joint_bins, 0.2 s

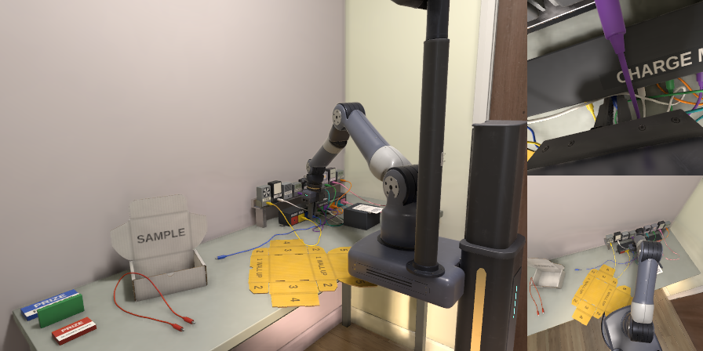R joints 25 64 63 4 48 -28, 600 -239 28, 12 0 -99, 0 -100 0, 10. Torso joints 530. Base. Camera -400 1043 549, 70 -69 -20, -71 -70 -4

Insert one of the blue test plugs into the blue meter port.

127 131 121 127 132 130 1 128 128 128 128
